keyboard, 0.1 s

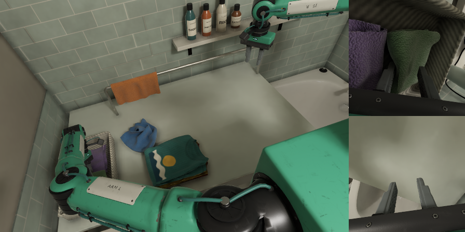R 265 505 727, 0 100 1, -78 0 62, 36. L -466 775 369, 20 73 -65, 21 -68 -70, 40. Base. Camera 820, -10 74 67, 99 13 0

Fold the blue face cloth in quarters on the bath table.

L> a1 r3 w3
